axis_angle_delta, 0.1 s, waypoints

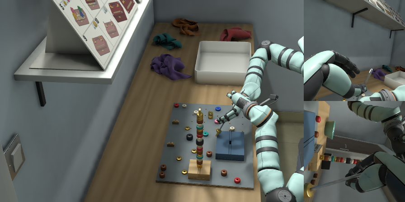R 544 -15 136, 82 41 -40, -21 86 46, 0, tips 13 35 104, 20 43 105, 5 43 104. L 475 6 262, -1 -89 -45, -91 20 -37, 24, tips 13 -21 104, 18 -57 105, 3 -58 105. Base. Camera 516 1463 1176, 17 -83 -54, -98 -17 -5

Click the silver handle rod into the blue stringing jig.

right position: 0.0 0.0 0.0; thumb: 0.0 0.2 -0.1; index: 0.0 -0.2 -0.1; middle: 0.0 -0.1 0.1
left position: 0.1 -1.7 -1.4; rotation: 0.96 0.22 -0.19 0.5; gripper: 2.4; thumb: 0.0 0.1 0.0; index: 0.0 0.0 0.0; middle: 0.0 0.0 0.0
base: 0.0 0.0 0.0
